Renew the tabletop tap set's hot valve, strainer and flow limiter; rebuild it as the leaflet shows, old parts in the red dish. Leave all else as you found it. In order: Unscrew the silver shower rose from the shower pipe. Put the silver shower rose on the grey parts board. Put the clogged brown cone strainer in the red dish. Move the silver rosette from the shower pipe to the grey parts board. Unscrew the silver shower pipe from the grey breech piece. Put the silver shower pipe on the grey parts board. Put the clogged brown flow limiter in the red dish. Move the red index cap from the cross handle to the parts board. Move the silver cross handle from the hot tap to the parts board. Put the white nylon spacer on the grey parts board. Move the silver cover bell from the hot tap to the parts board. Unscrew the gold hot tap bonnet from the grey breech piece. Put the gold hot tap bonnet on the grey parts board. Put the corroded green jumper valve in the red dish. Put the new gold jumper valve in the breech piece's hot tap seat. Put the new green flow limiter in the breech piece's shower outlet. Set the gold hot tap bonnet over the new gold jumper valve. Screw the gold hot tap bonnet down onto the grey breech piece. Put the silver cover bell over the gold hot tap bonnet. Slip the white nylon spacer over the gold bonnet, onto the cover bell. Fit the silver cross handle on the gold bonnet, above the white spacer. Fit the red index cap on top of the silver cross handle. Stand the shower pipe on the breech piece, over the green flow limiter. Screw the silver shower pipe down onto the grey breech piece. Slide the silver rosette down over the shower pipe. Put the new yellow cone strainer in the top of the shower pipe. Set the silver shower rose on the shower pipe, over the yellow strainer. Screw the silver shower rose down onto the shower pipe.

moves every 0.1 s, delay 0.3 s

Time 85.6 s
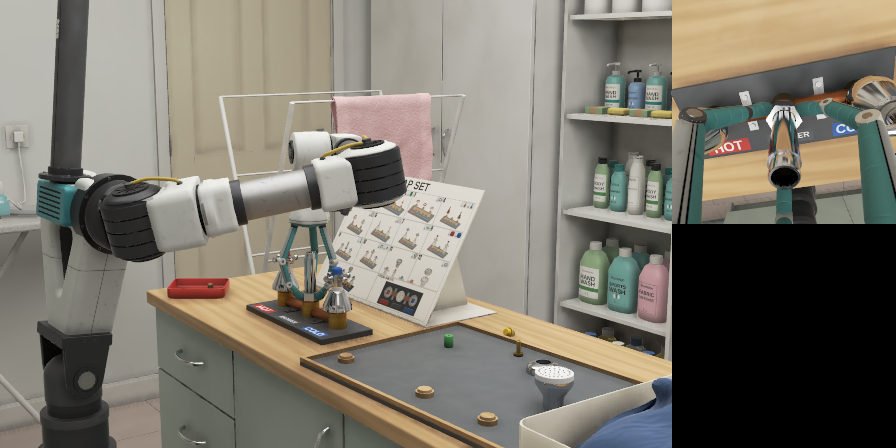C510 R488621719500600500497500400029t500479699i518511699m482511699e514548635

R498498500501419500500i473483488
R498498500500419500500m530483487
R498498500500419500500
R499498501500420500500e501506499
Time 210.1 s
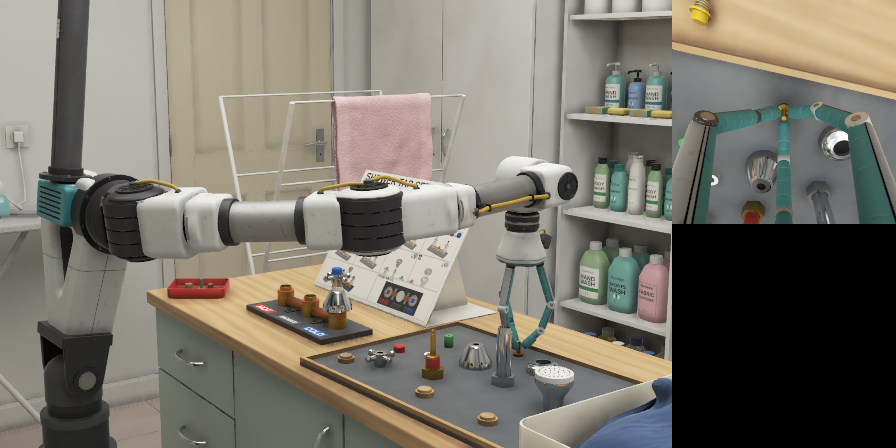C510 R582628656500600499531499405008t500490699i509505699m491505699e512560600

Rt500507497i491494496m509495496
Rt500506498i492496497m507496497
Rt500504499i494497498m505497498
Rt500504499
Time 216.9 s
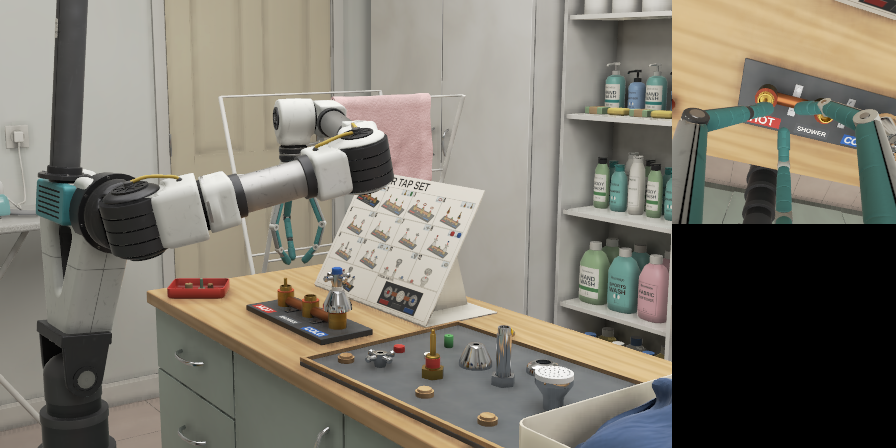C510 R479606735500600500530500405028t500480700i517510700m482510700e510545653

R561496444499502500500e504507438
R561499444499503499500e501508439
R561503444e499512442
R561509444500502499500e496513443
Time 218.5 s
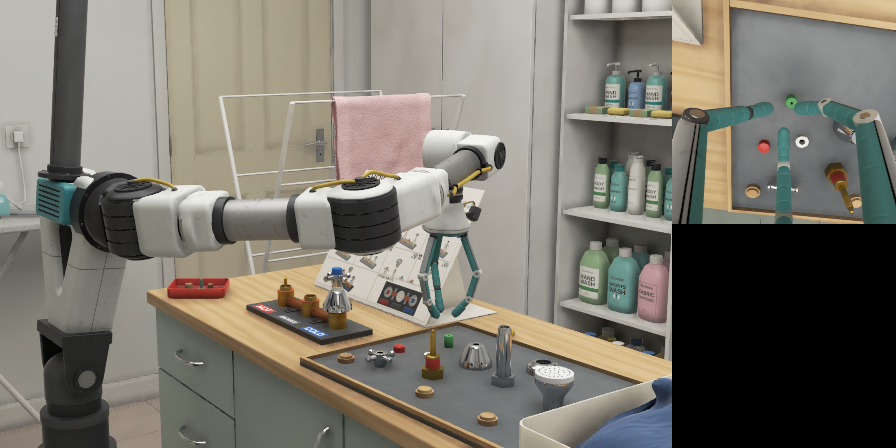C510 R551617671499600500522501402028t500480700i517510700m482510700e509558593

hold
hold
R499505500
R499512500
R499521500
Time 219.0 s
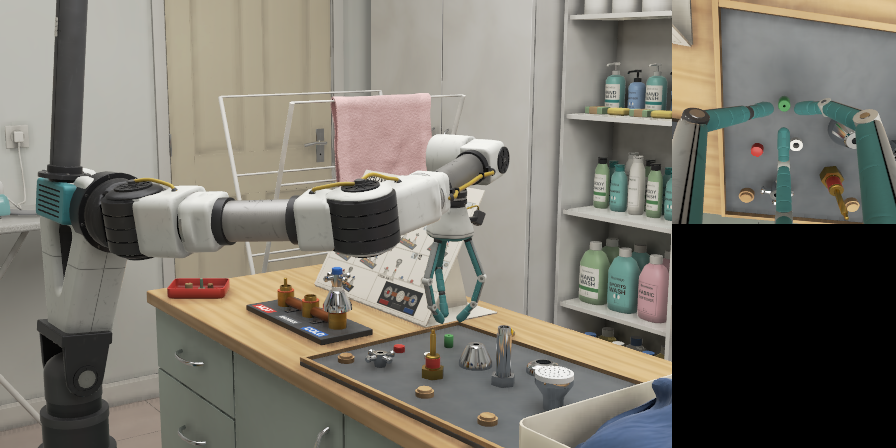C510 R552619670500600500522500402028t500480700i517510700m482510700e509559592

R499526501t500503500i497498500m504498500
R499522501t500505500i495497500m505497500
R499516501t500505500m506497500
Rt500505500i495497500m506497500
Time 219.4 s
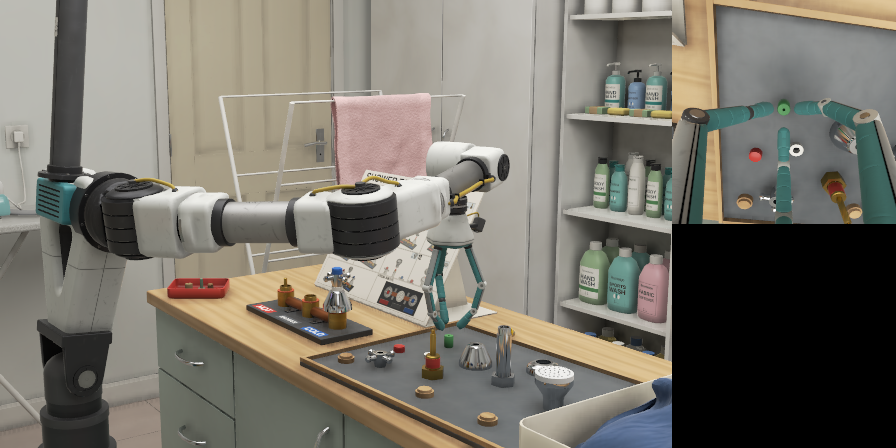C510 R552623670500600500522500402028t500480700i517510700m482510700e509560592

Rt500505500i495497500m506497500
R498500500t500505500i495497500m502499500
Rt500504498i495497497m506497497
Rt500507497i489494495m511493495
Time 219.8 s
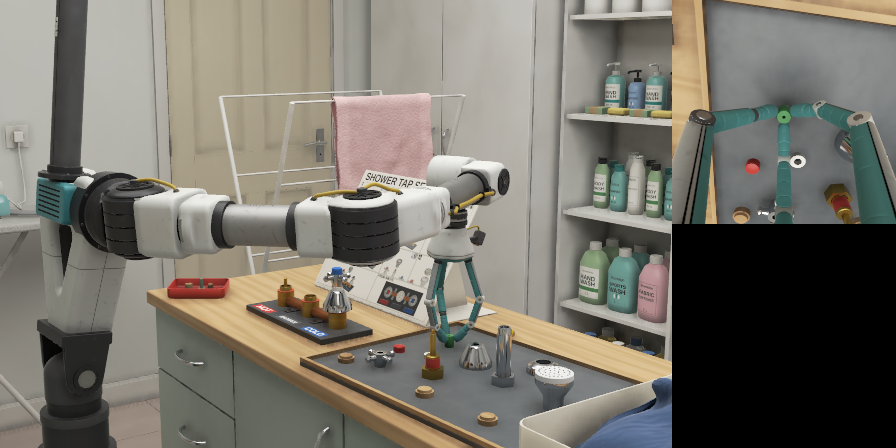C510 R552628670500600500522500402014t500486700i512507700m489506700e509562592

Rt500509496i487492494m514492494
Rm513493495
hold
R499498500
R499495500e500495500
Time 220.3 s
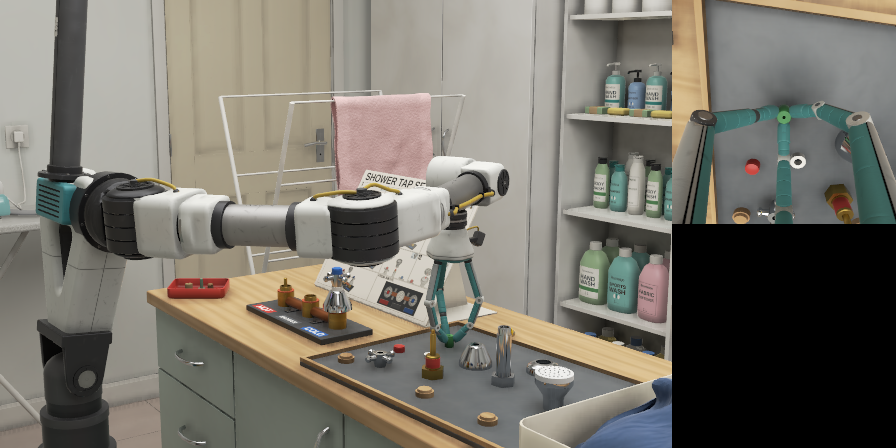C510 R552628670500600500522500402012t500487699i511506699m490506700e509562592

R499491500e500495500
R499482501
R497473501
R493466505
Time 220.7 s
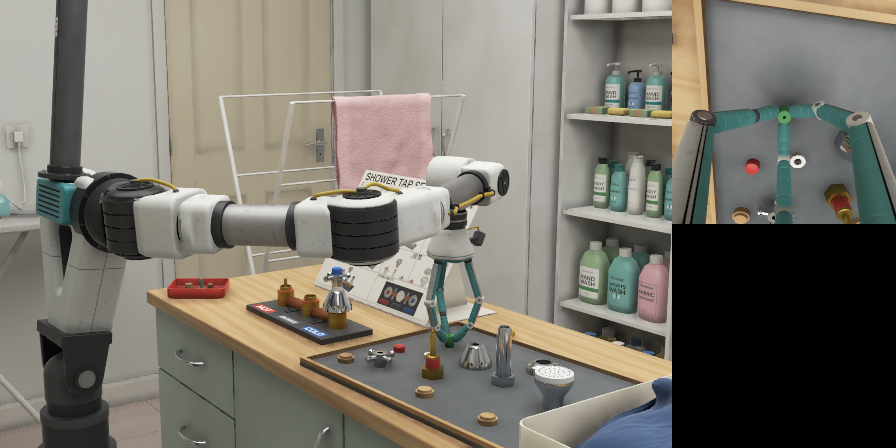C510 R552628669500600500522500402012t500488699i511506699m490506700e509562592

R486464509
R473463519
R460463529
R447463539
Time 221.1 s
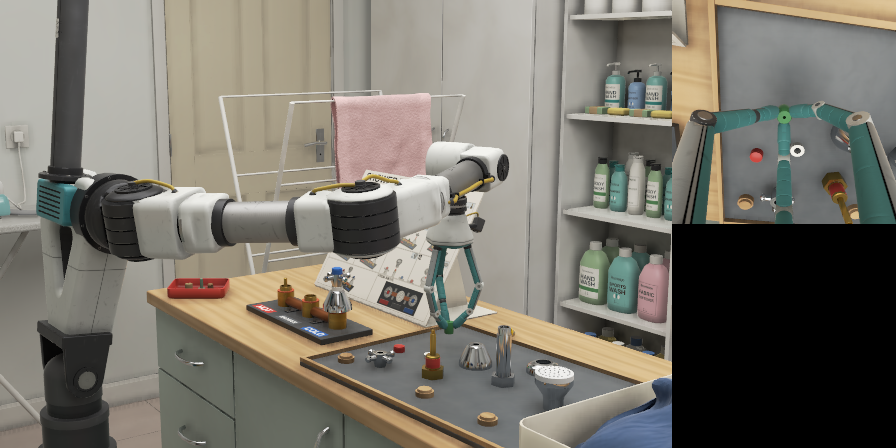C510 R552622670500600500522500402012t500488699i511506699m490506700e509559592

R437462547e507483528
R432463550e507479534
R429463551
R428466551
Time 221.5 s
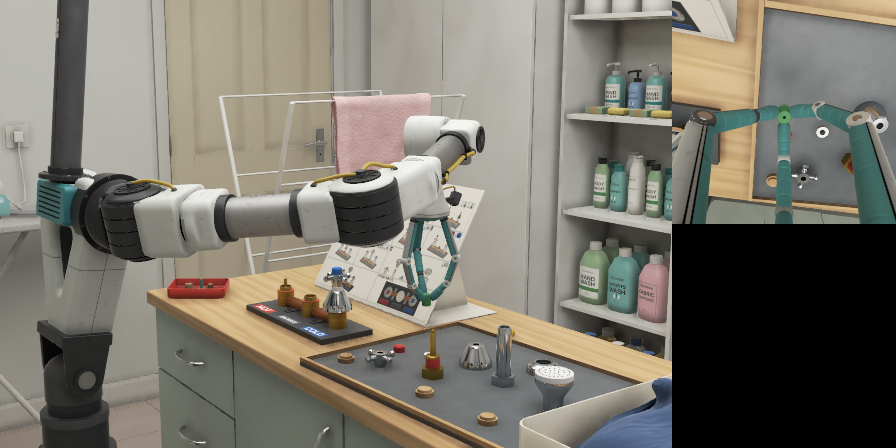C510 R540610679501600500522500402012t500488699i511506699m490506700e510555596

R428472551
R429485552
R430500551
R434518548e502498551
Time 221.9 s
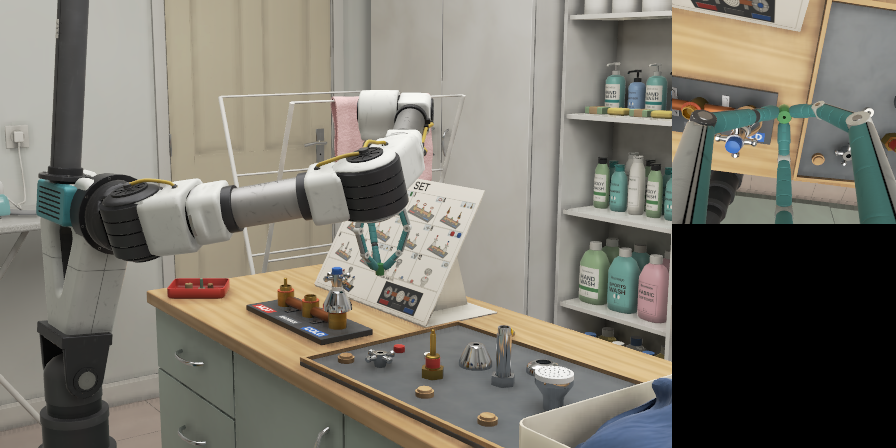C510 R519599695501600500522500402012t500488699i511506699m490506700e512548608

R440530543500500501500
R453538533
R467540523
R481534513
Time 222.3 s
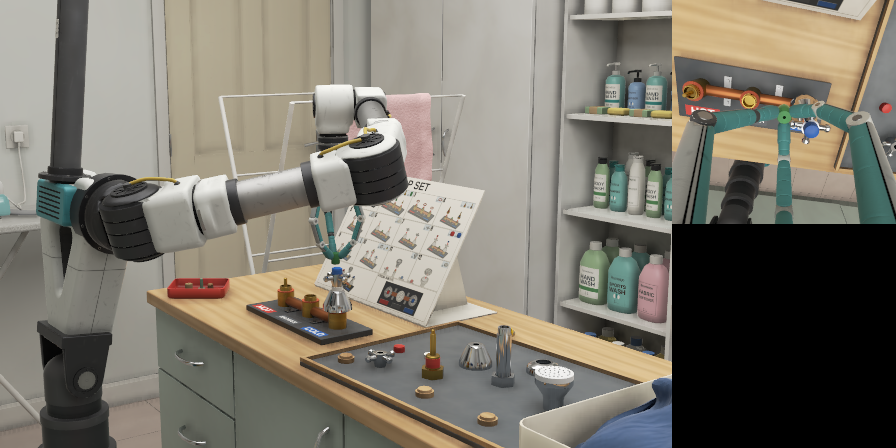C510 R500598710501600500522500402012t500488699i511506699m490506700e514545625

R490526505
R495515501
hold
hold
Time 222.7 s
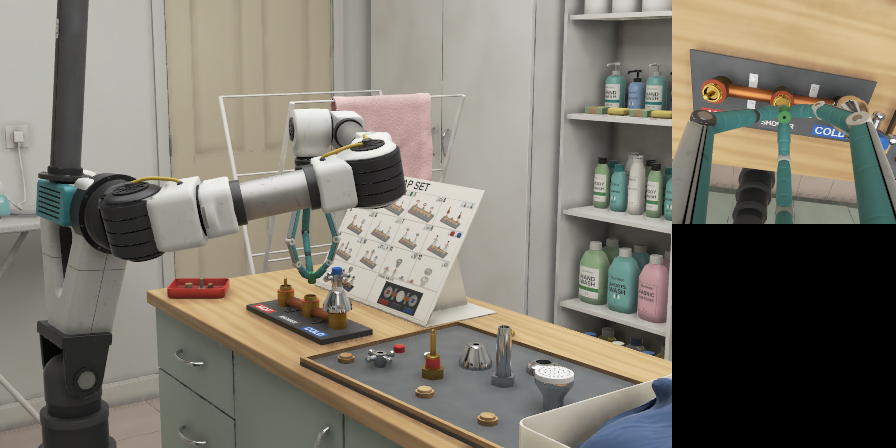C510 R488611719500600500522500402011t500488699i511506699m490506700e514548635

hold
hold
R499503500
R499507500
R499511500
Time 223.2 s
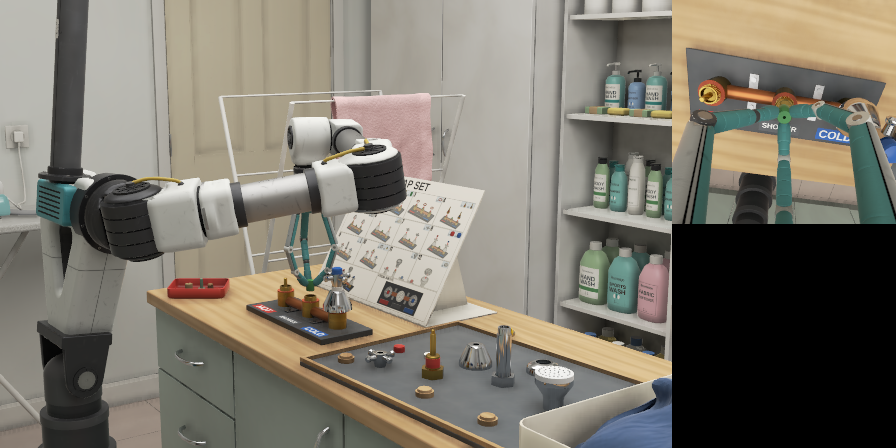C510 R487614719500600500522500402011t500488699i511506699m490506700e515550635

R499513500m513494495
R498511500
R498509500
hold
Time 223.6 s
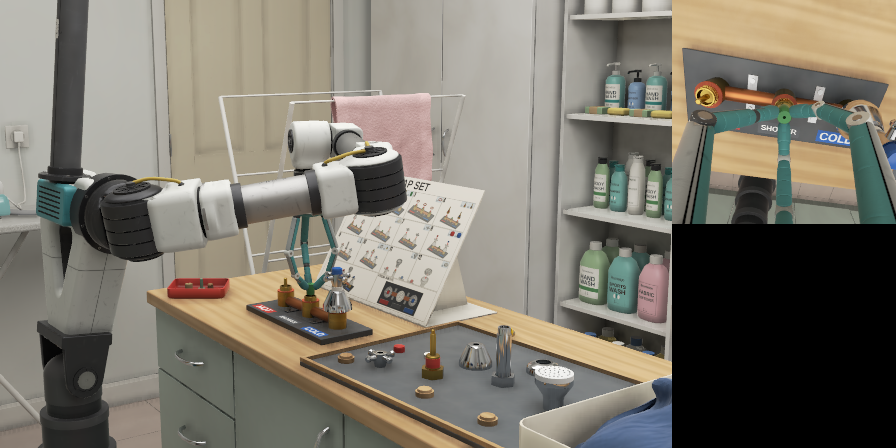C510 R487616719500600500522500402011t500488699i511506699m490506700e515551635

hold
R499500501
hold
hold
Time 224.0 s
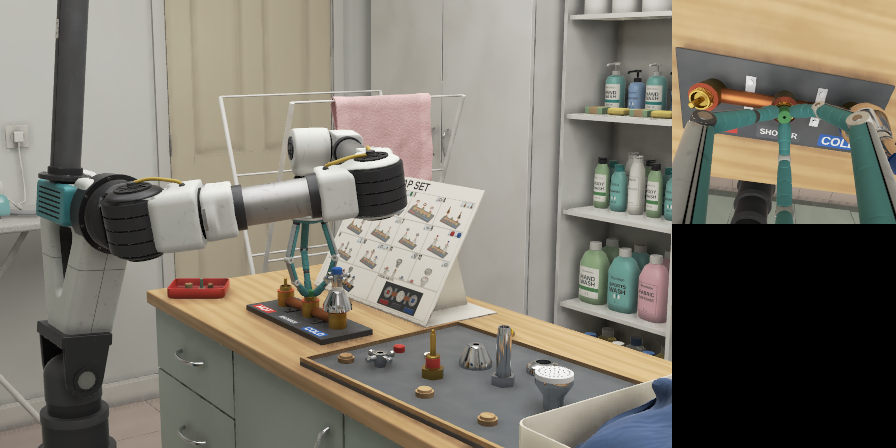C510 R487619719500600500522500402012t500488699i511506699m491506700e515553635

hold
Rt500506498i490495496m510495496
Rt500502500i497498499m503498499
Rt500499500i501500500m499500500
Rt500499500i501500500m499501500
Rt500498500i502501500m499501500
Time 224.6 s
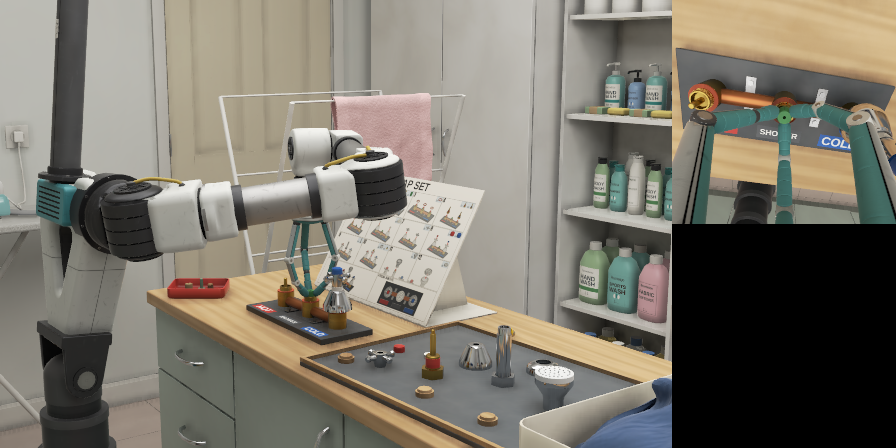C510 R487619719500600500522500402012t500488699i511507699m490506700e515553635

Rt500498500i502501500m498501500
Rt500494500i505503500m494503500
Rt500495500
hold
R498497500
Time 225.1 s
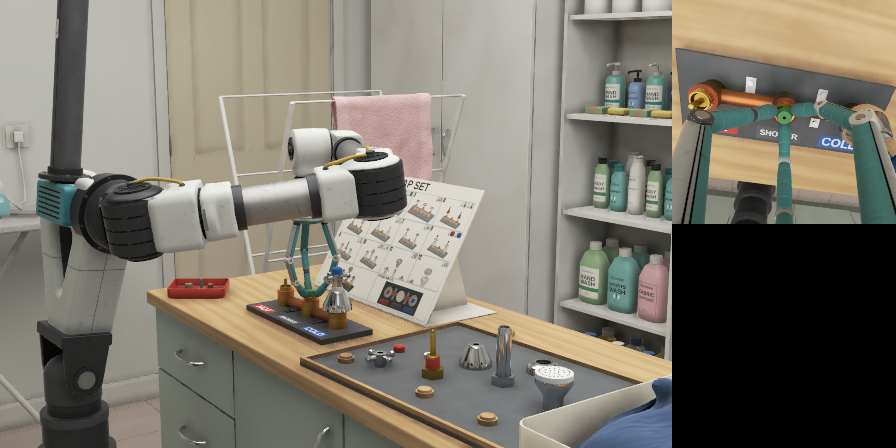C510 R487619719500600500522500402018t500484699i514508700m488508700e515553635

R498491500
R498482500
R499469500
R500458498500499500500t500495500i503502500m496502500
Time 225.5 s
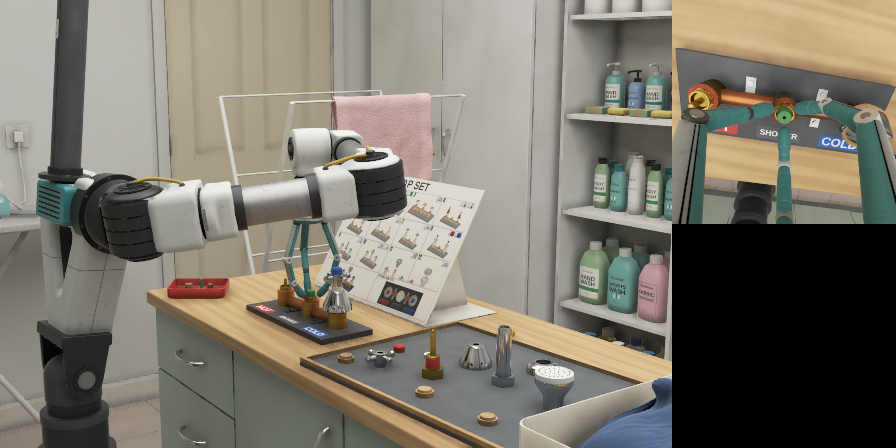C510 R487619719500600500522500402028t500480699i518510700m483510700e515553635

R503451493500497500500t500490500i508505500m491505500
R508451484500494500500e497480483
R517458471500489500500e498485469
R525469456500484500500
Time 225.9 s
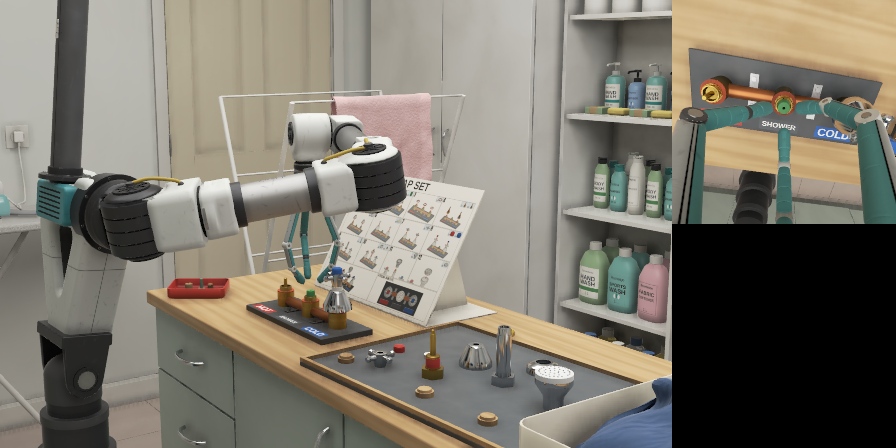C510 R488612719500600500522500402030t500479699i519511700m482511700e514550635

R533481444500479500500
R538490435500476500500
R541496431499474500500
R541498430499473499500
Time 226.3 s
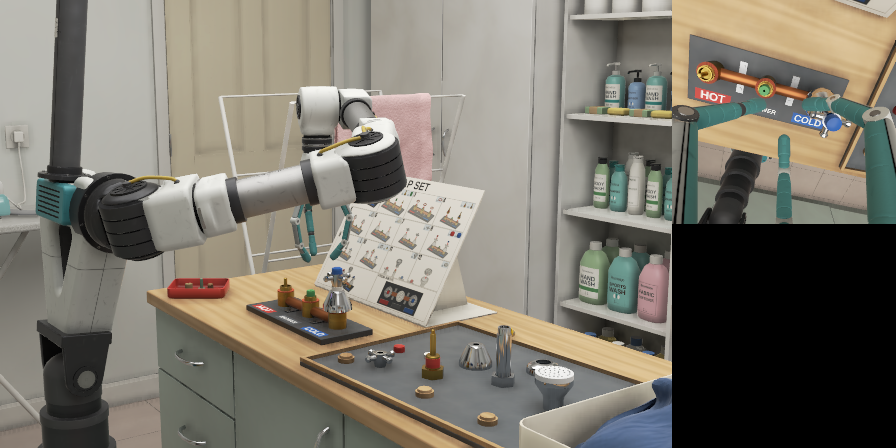C510 R492599712500600500531500405047t500470699i526515700m474515700e514545627

R541499430499473499500e484514430
R541499430499473499500
R541499429499473500500
R542501430499473500500
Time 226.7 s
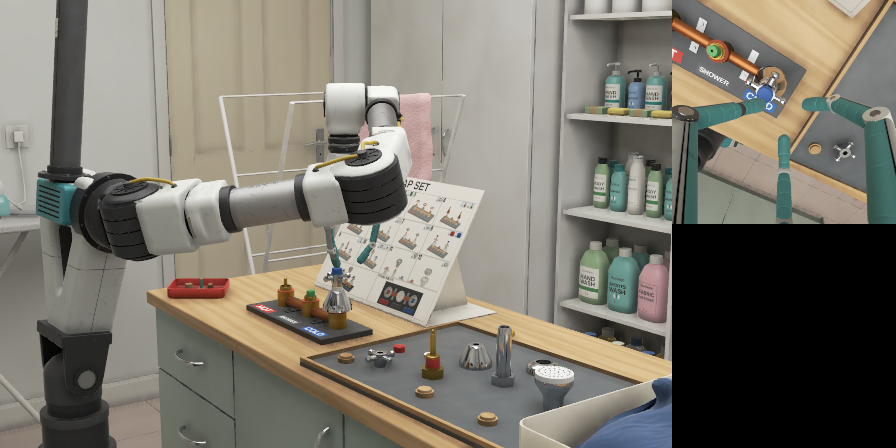C510 R505596691500600501555501417047t500470699i526515700m474515700e512549606

R542505429499473500500
R542510430500473499500
R542514429500473499500
R540516431500474499500
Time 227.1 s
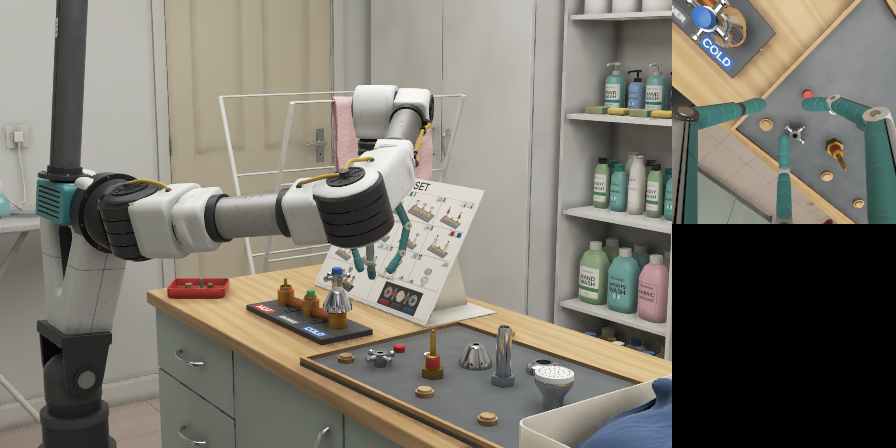C510 R520597666500600501579501439047t500470699i526515700m474515700e506553586

R537518436499476499500
R532518445499479499500
R523517459499484499500
R515513472499489499500
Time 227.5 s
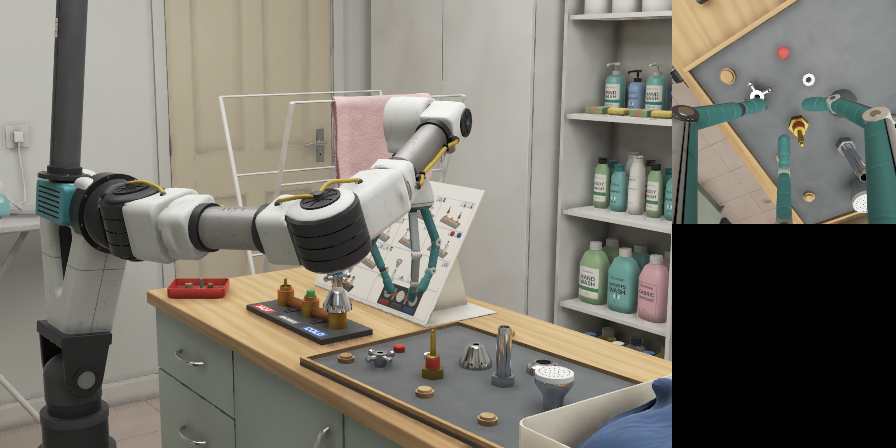C510 R533601644500600501593501463047t500470699i526515700m474515700e497559570

R507508486
R503504494
hold
hold
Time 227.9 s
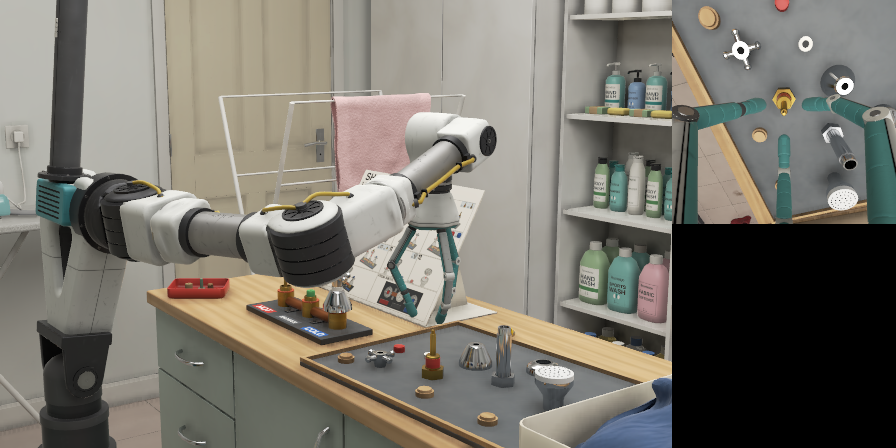C510 R541607631500600501598500480047t500470699i526515700m474515700e491561563

R498498500500500500500
hold
R498499501
R497503501
R496506501
R496510501
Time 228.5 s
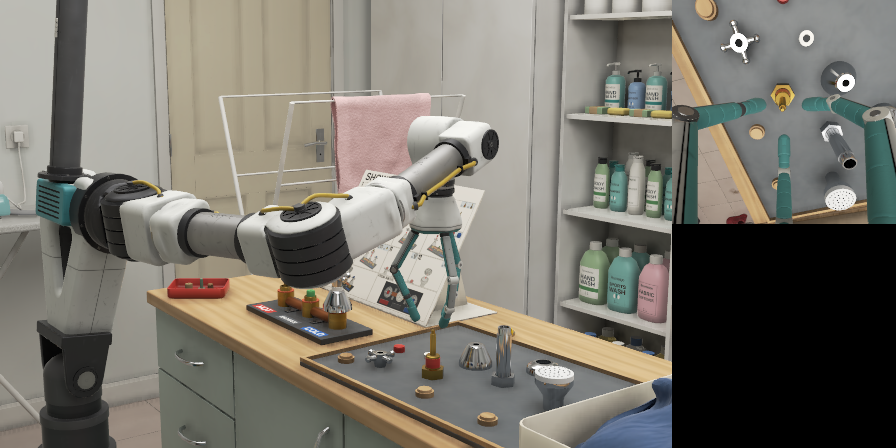C510 R541608630500600500598500481047t500470699i526515700m474515700e490562562

R497514500
R498523500
R499533500
R499541501
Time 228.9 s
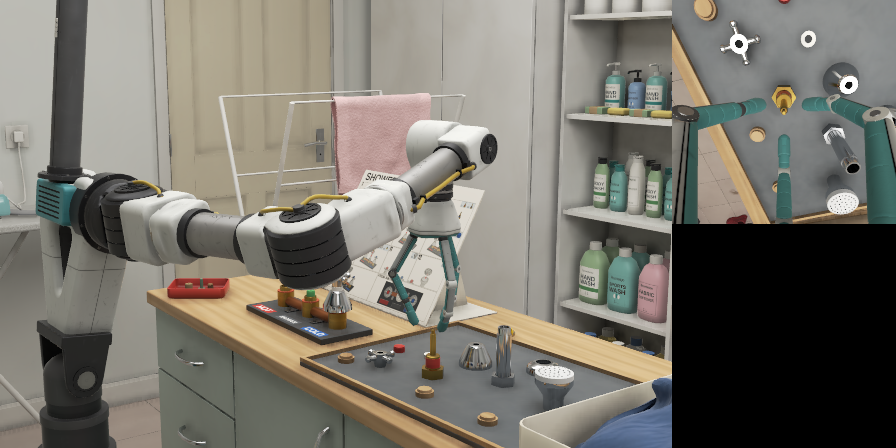C510 R541610630500600500598500481047t500470699i526515700m474515700e490562562

R498544501
R498539501
R498530500t500504501i496497500m505497500
R498519500t500505500i495497499
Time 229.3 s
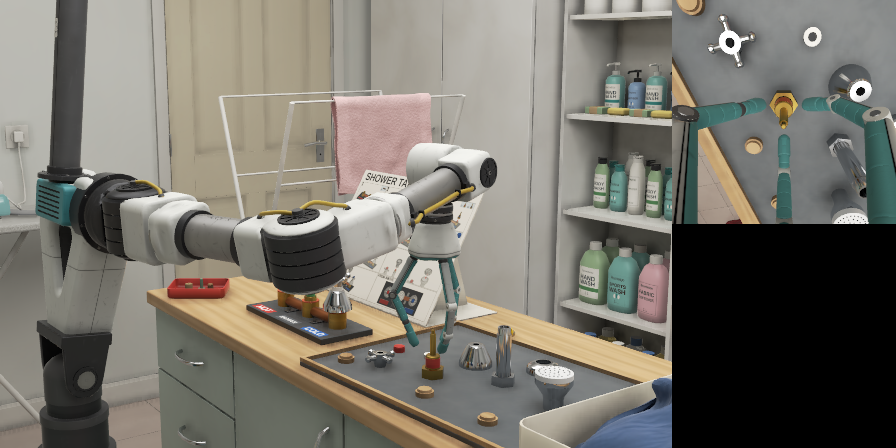C510 R541619630500600500598500481047t500470699i526515700m474515700e488564560

R498511500t500505500i495497500m505497500
Rt500506500i496497500m505497500
Rt500505500i496498500m505497500
Rt500505500i495498500m501499500
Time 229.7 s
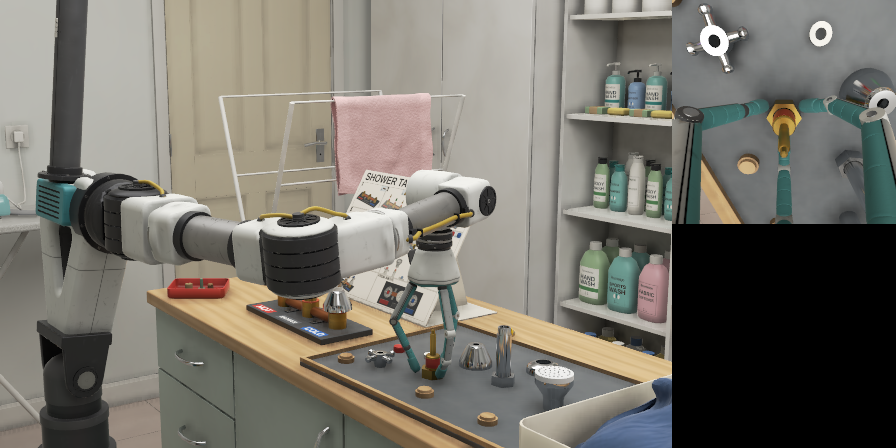C510 R541630630500600500598500481040t500474700i523513700m478513700e487565559

Rt500507498i492495498m509494497
Rt500515495i481489493m520488492
Rt500523491i471483487m531482486
Rt500523491i471483487
hold
Rm530482487
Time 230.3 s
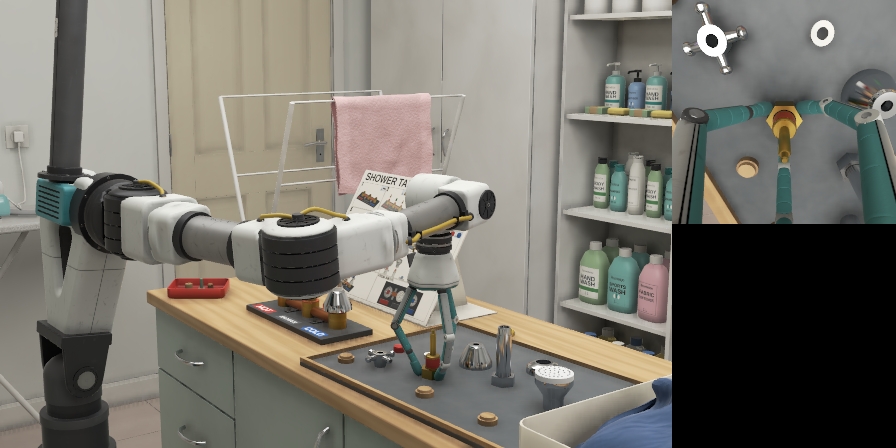C510 R540631630500600500598500481030t500479700i519511700m481511700e487565559

hold
R499498500
R500498500
hold
hold
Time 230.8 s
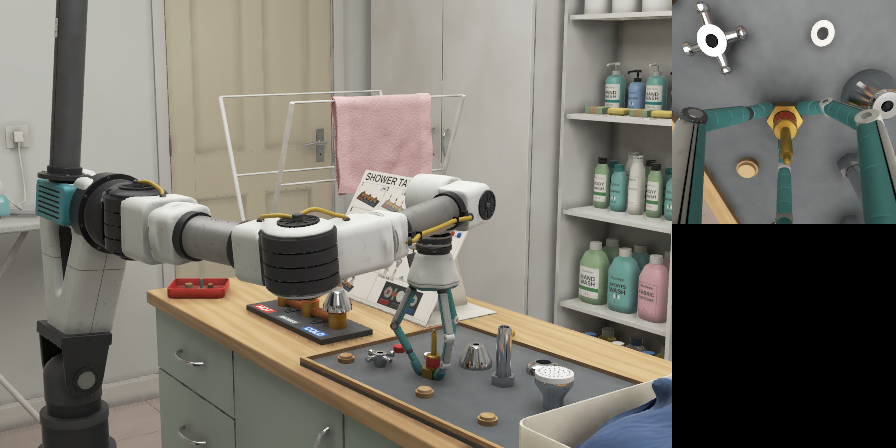C510 R540631630500600500598500481029t500480698i518511699m482511699e487565559

hold
R498495501
R498491501
R498482501
R498475501
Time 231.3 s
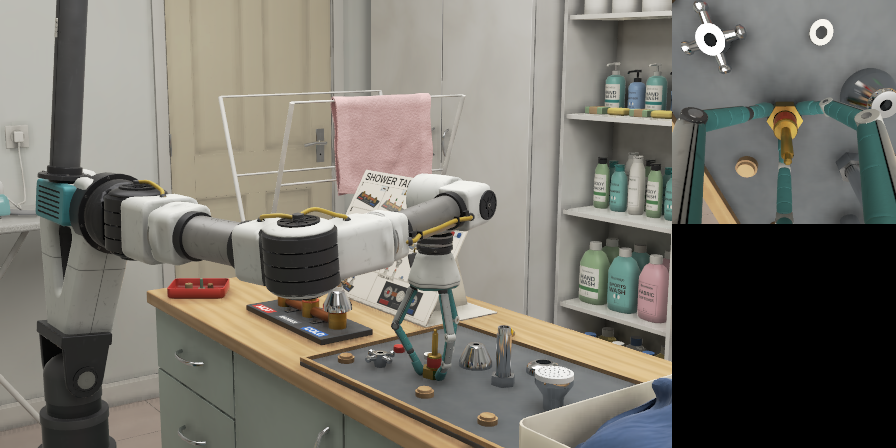C510 R541631630500600500598500481029t500480698i518511699m482511699e487565559

R495469505500499500500
R491466512500497500500
R483465526500493500500
R475464539500489500500t500521493i470483486e518491519
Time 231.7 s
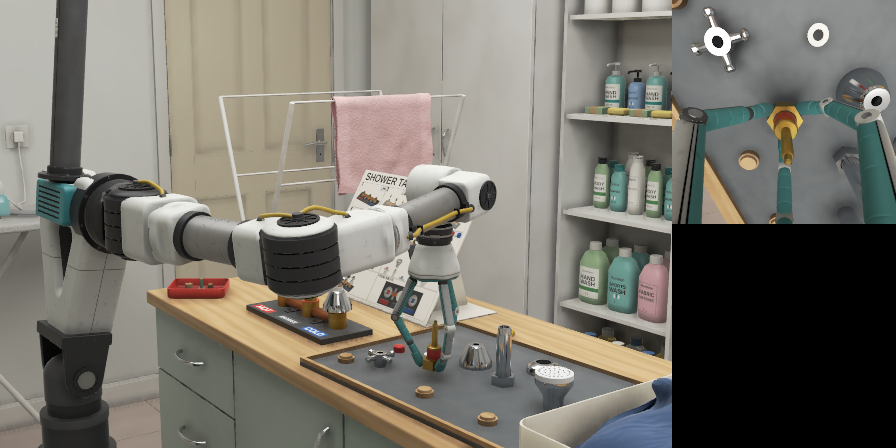C510 R541626630500600500598500481029t500480698i518511699m482511699e487565559

R466465553499486500500e523489526
R460465561499483500500e527485534
R457465567500482500500
R456464569500481500500
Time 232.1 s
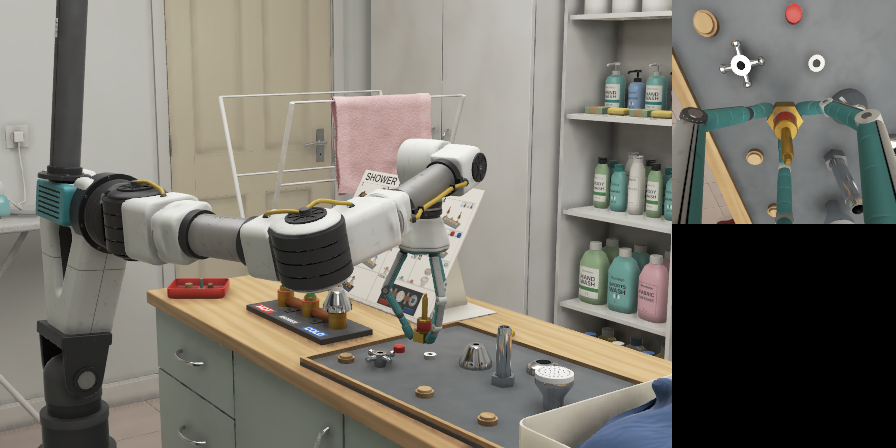C510 R536616638500600501599500489029t500480698i518511699m481511699e491563563

R455464570500481500500
R454465570500481501500
R454468570500481501500e526479562
R455473570500481501500i471482487m531483487e522480563
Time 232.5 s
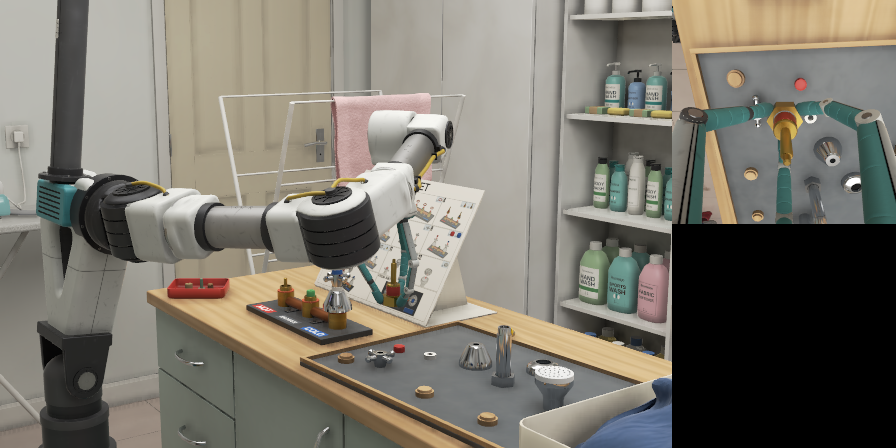C510 R524606659500600500600500508029t500480698i518511699m481511699e500559575

R455481569500481500500e517476563
R455489569500481500500e513475563
R454499569501480500500e509480563
R455507570501480500500e507488567
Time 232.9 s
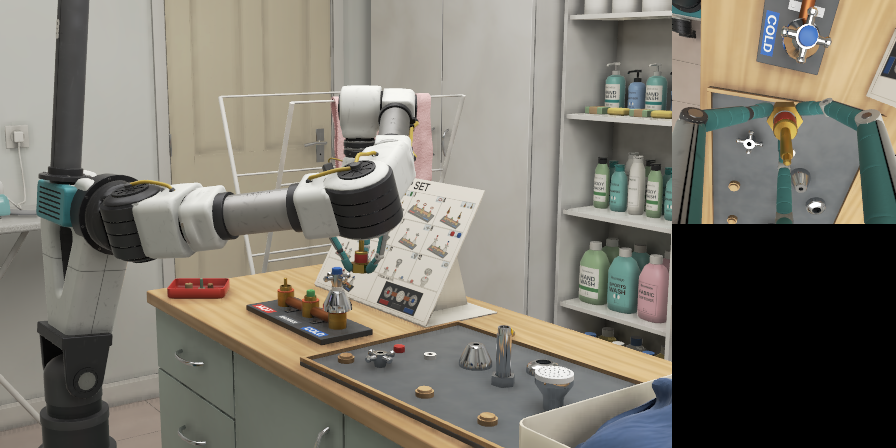C510 R510596681500600500596500528029t500480698i518511699m482511699e509552595

R455515570501481500500e505496567
R455521570501481500500e502502570
R455524570501481500500e498504571
R455525569501481500500e494506571
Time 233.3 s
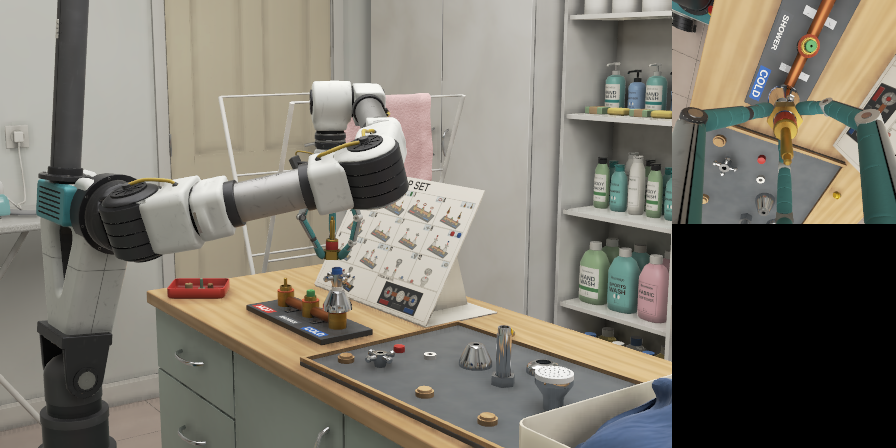C510 R497596703500600499588500548029t500480698i518511699m482511699e513545616

R457526564500482500500
R462526557501484500500
R470523544501488500500
R478517530501492500500
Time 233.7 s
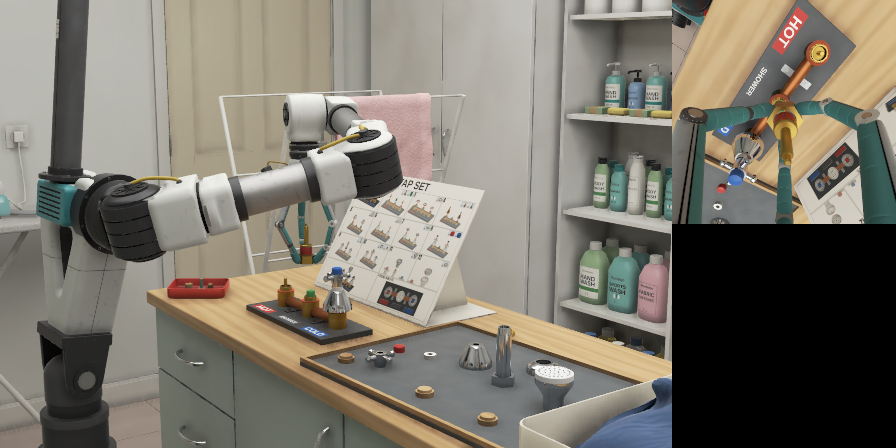C510 R484604725500600499576500565029t500480698i518511699m482511699e513545640

R487511517501495500500
hold
hold
hold
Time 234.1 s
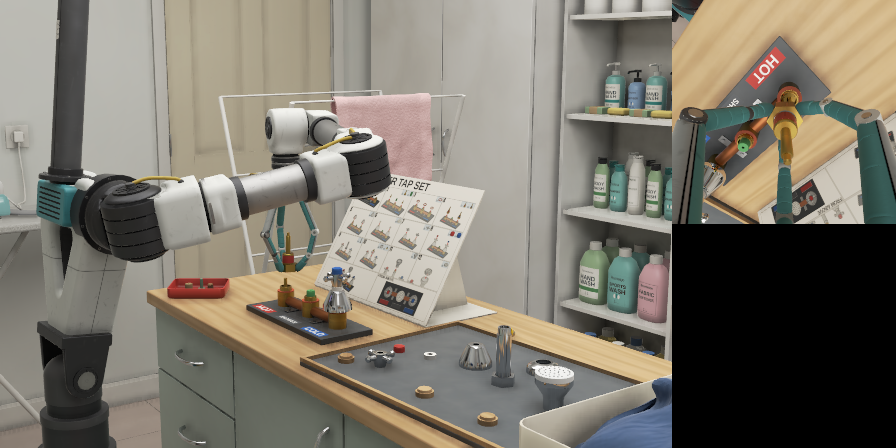C510 R475611739500600499567500574029t500480698i518511699m482511699e510548657

hold
R498503500
R498507500
R498511500t500520493i470483486m531482486
R499513500
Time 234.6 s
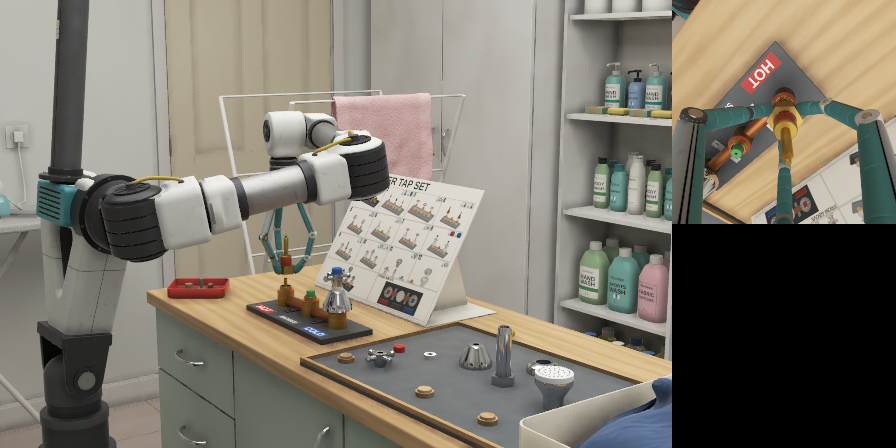C510 R474612740500600500566500575029t500480698i518511699m482511699e509549659

R499514500
R499515500
R498512500
R498509500
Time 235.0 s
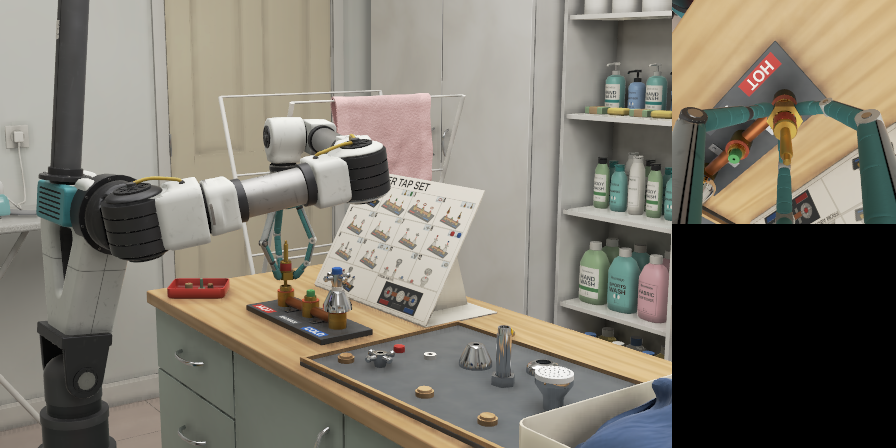C510 R474616740500600500566500575029t500480698i518511699m482511699e510550659

hold
hold
hold
R499500500500515500500
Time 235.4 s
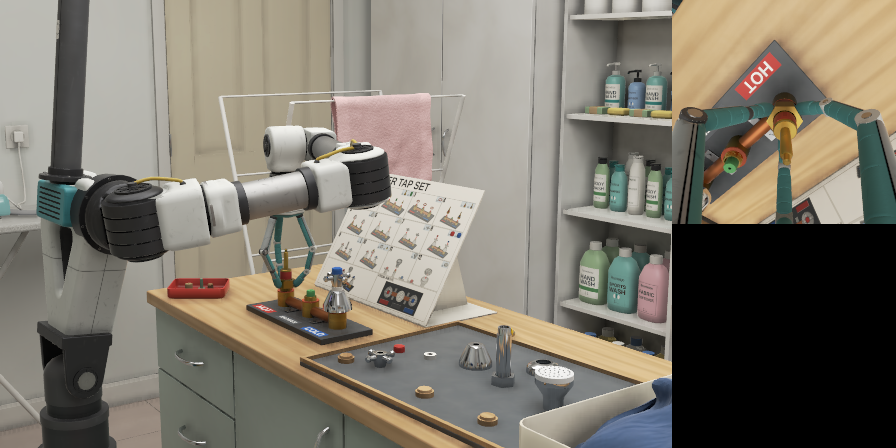C510 R474620740500600500566500575029t500480698i518511699m482511699e510553659

R499500500500531500500
R499500500500551500500e499494499
R499500501500565500500
R499500501500574500500
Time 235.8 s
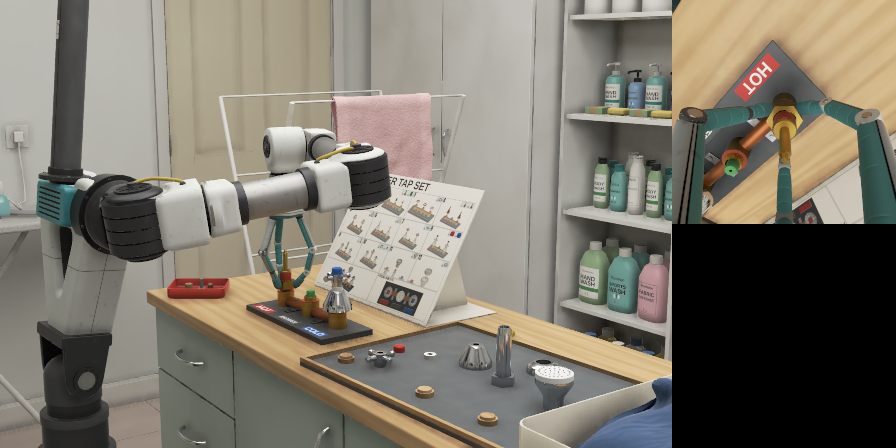C510 R474620740500600500570500571029t500480698i518510699m482511699e510553659

R499500500500578500500
R499500500500580500500
R499500500500580500500t500521494i469485487e499491498
R499500500500580500500
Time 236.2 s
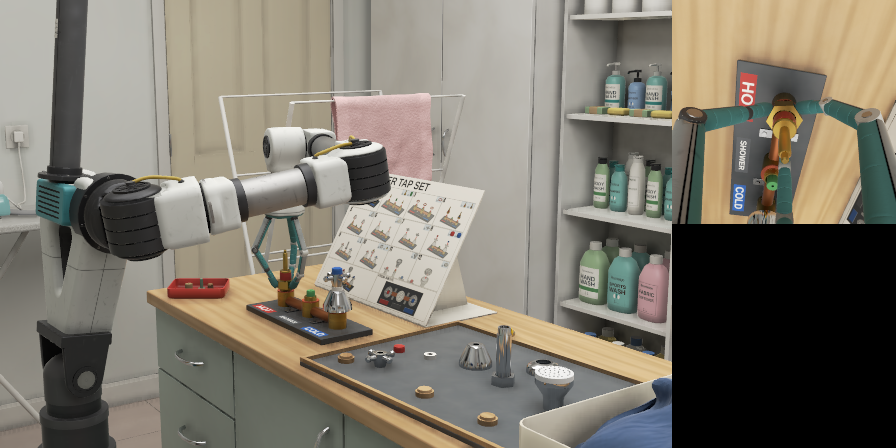C510 R474620740500600500599500511029t500480698i519510699m482511699e510551659

R499500500500580500500m529483488
R499500500500581500500
R499500500500581500500
R499500500500581500500e498490499
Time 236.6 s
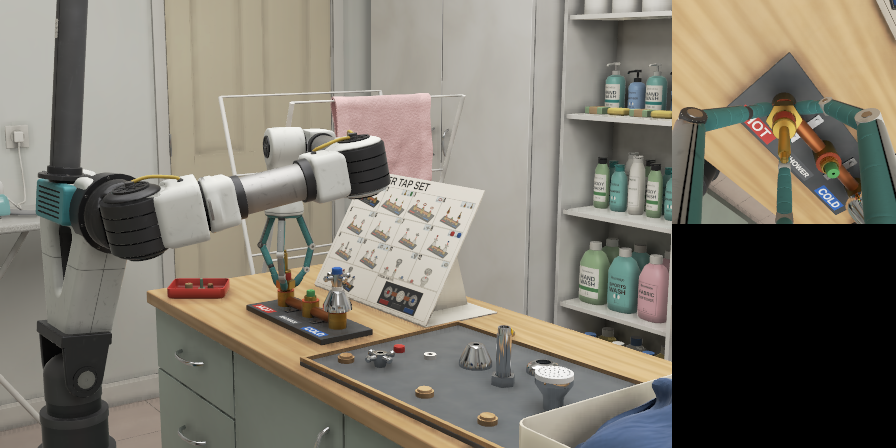C510 R474620740500600500574500432029t500479699i519510699m482511699e509548658

R499500500500580500500
R499500500500580500500
R499500500500580500500
R499500500500580500500e497487499
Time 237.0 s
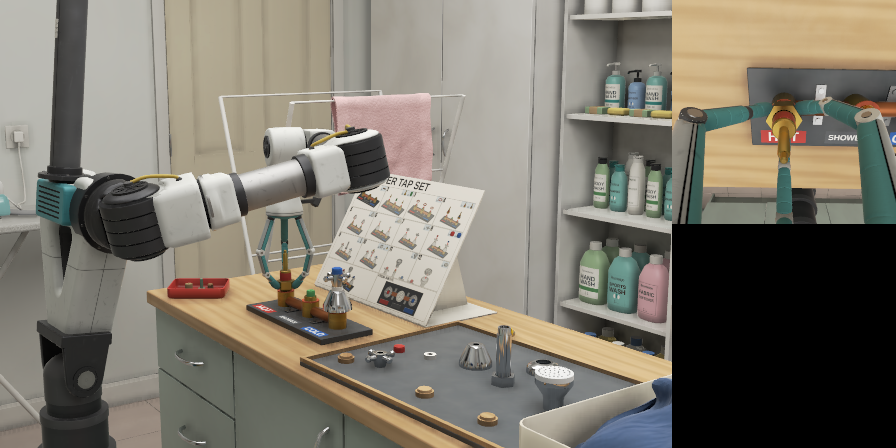C510 R474621740500600500496500400029t500479699i518510699m482511699e509546658

R499500500500580500500
R499500500500580500500
R499500500500580500500i469486486m529482487
R499500500500581500500
